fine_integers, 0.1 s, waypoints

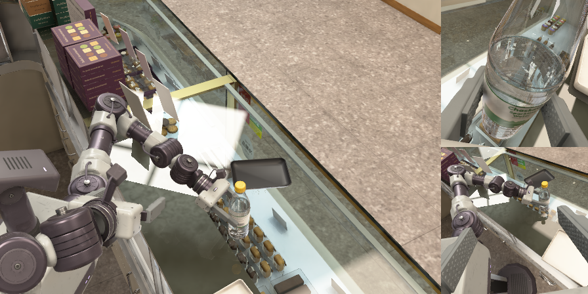R 309 29 542, -5 83 -56, 100 8 2, 104. L 435 415 81, 89 -26 -38, -27 -96 0, 60. Camera 638 -494 1224, -21 70 -68, 96 29 0
30883,2873,54170,-15516,-16913,-8472,10400,43475,41519,8118,24633,-3413,16474,6008

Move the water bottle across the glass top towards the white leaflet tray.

30870,2849,54169,-15507,-16913,-8489,10400,43477,41520,8111,24613,-3396,16485,8417
